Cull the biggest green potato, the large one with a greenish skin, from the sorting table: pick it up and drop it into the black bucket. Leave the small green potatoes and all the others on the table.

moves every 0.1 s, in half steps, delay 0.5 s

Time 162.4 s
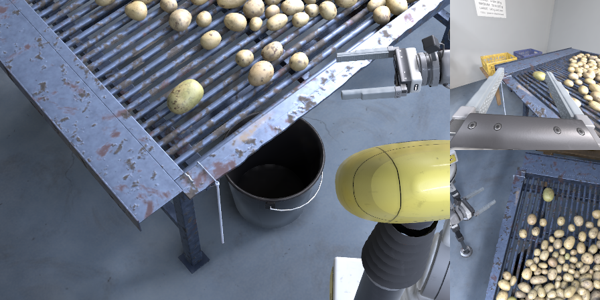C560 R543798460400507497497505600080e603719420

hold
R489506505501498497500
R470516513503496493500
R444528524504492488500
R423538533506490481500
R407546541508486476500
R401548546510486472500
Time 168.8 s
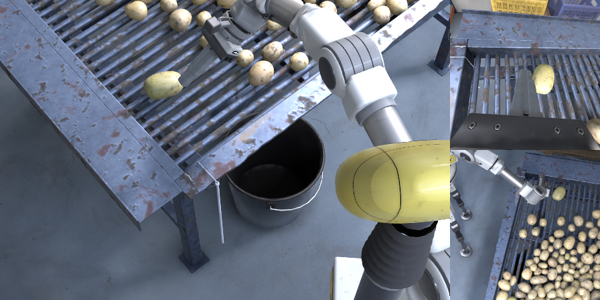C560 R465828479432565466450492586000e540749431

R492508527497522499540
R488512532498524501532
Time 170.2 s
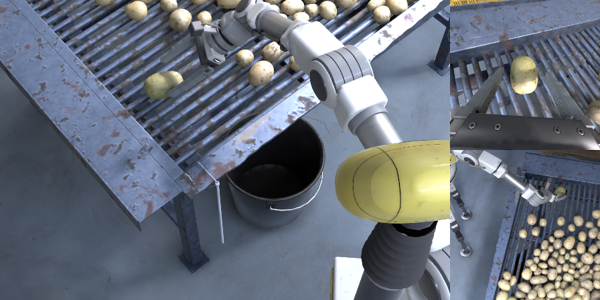C560 R453840490425564487479495598080e537760431

R496508501
hold
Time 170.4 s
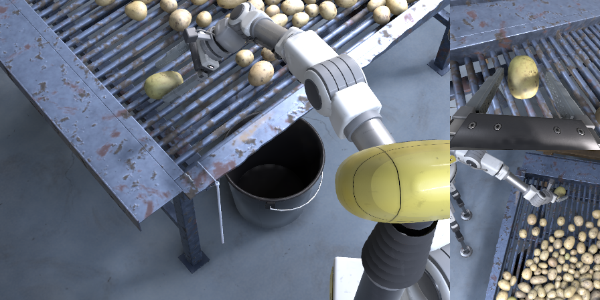C560 R450845490424564487479495598080e535766431

R500500500
R500500500500500500460
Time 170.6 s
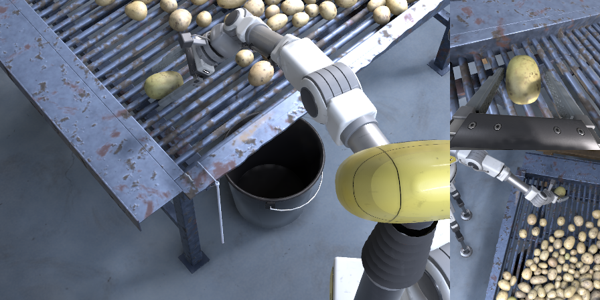C560 R448848489424564488480495598080e534770430

R500500500500500500460
R500500500500500500460
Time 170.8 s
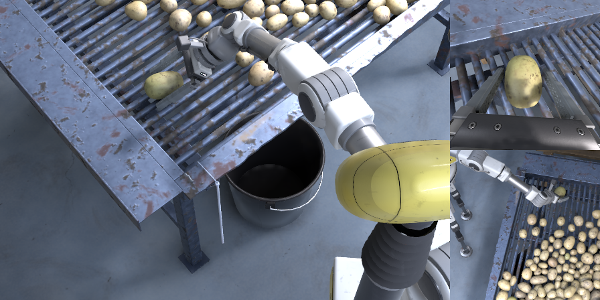C560 R447849489424564488480495598080e533771430

R498500501500500500460
R498500501500500500490
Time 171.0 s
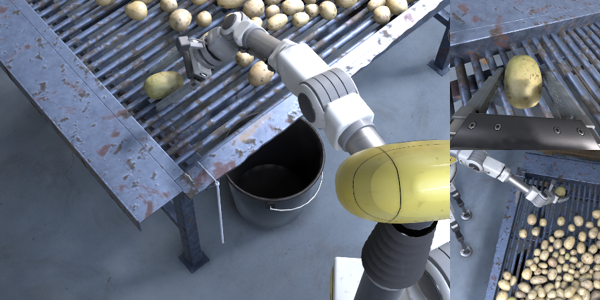C560 R447849489424564488480495598080e533772430

R498500501500500500490
R498500501500500500490
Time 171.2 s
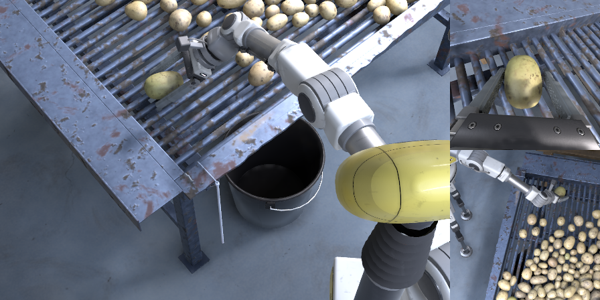C560 R447849489424564488480495598063e533772430

hold
hold
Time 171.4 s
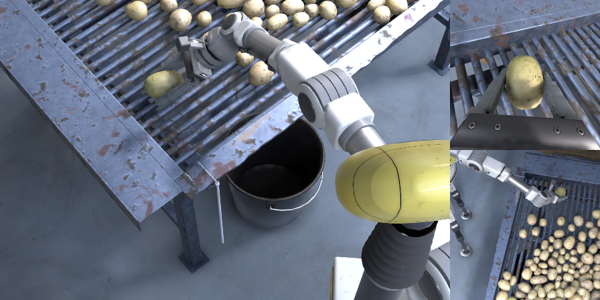C560 R447849489424564488480495598063e533772430

hold
hold
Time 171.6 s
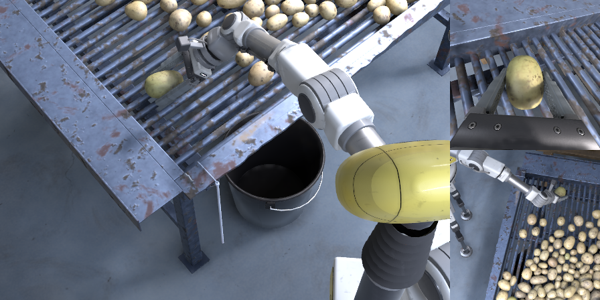C560 R447849489424564488480495598062e533772430

R500480500
R502456499
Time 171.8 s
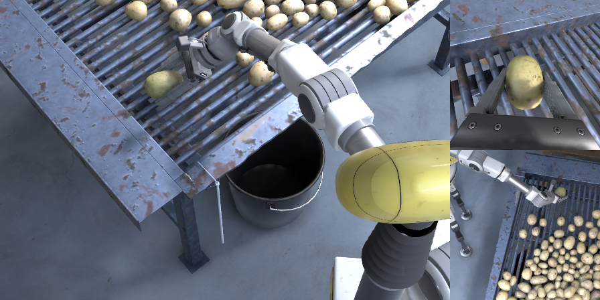C560 R447849489424564487480495598062e533772430

R505424497
R511412495
R516414492
R518432490
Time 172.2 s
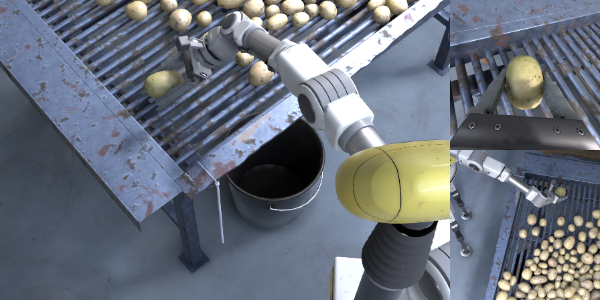C560 R447848489425564487480495598062e533771430

R513462494
R506484498
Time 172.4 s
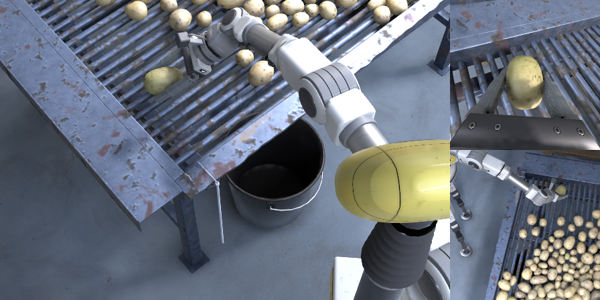C560 R448842489424564488480495598062e534764430

hold
hold
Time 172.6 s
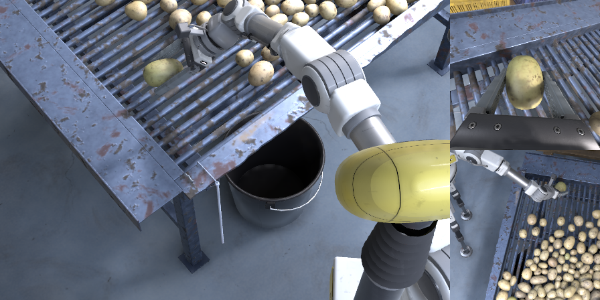C560 R449833489424564488480495598062e535755429

R520492494500502500500
R542484483500506500500
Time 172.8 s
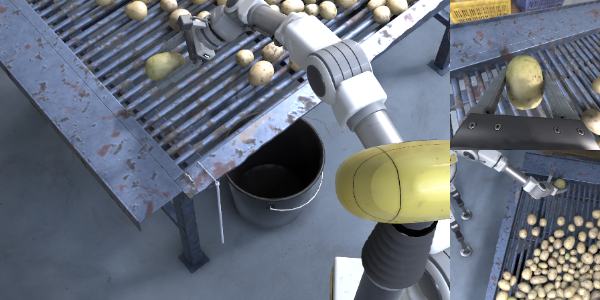C560 R451828488424564488480495598062e536749429

R570474474500510500500e543404485
R586470463500514500500e550394481
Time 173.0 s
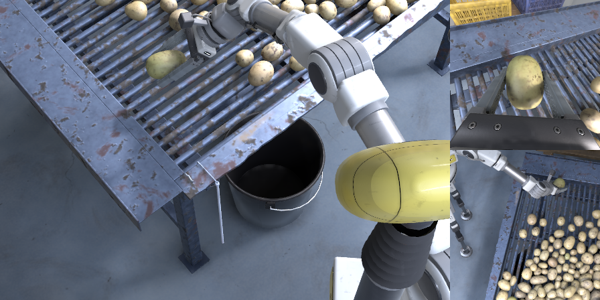C560 R451828488424564488480495598062e536749429

R599470457499514498500e561394476
R605470452499516498500e569402473
R607474451499514498500
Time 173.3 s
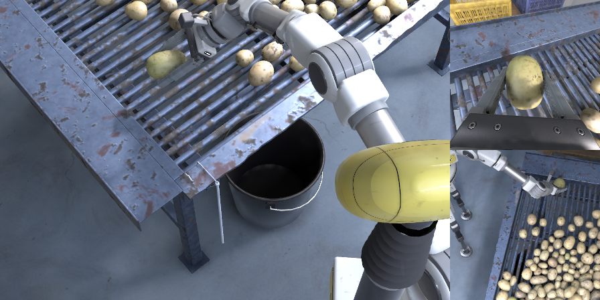C560 R453828487424564488481495598062e539744429

R609478450499516498500
R607480451497516499500
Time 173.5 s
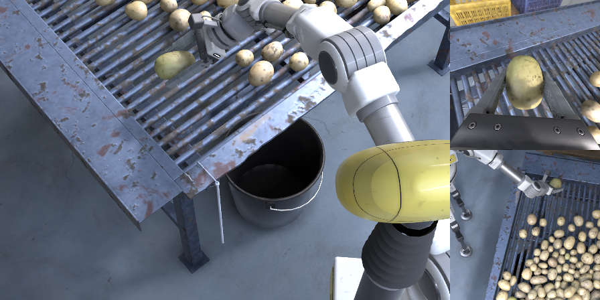C560 R460825485424564491485495599062e543734427

R607486451497516499500
R610492452497516499500
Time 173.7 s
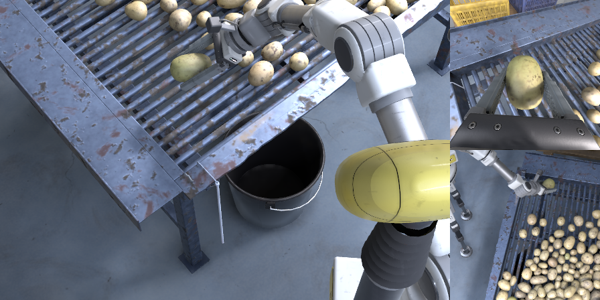C560 R469822480423564496490495599062e550724424

R610498452499516498500
R611504453499516498500
